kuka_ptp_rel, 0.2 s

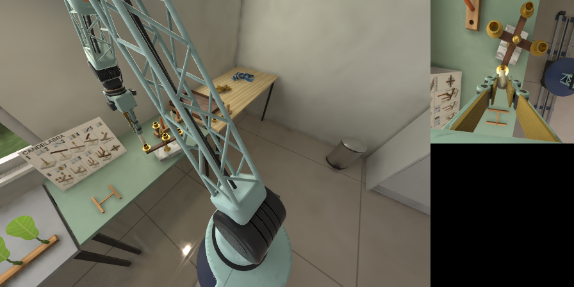R joints 6 35 104 -1 41 84, 783 -88 1043, 1 -1 -100, -100 -1 -1, 20. Torso joints 172. Base. Camera 28 147 1602, 42 -55 -72, -80 -60 0

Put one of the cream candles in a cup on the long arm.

PTP_REL {A1 -0.07, A2 0.15, A3 0.28, A4 -0.04, A5 -0.46, A6 0.10}
GRIP(0.0)
